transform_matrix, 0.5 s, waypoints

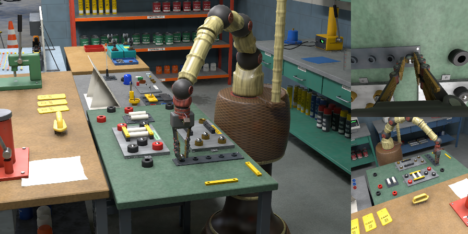R 547 458 36, 0 -1 -100, 100 -5 0, 24. Base. Camera 1176 2330 832, -29 -91 -31, -95 31 0
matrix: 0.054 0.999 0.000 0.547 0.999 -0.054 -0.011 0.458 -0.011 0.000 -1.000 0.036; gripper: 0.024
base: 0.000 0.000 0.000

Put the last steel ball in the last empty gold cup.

matrix: 0.054 0.999 -0.005 0.542 0.999 -0.054 -0.008 0.450 -0.009 -0.004 -1.000 0.056; gripper: 0.019
base: 0.000 0.000 0.001
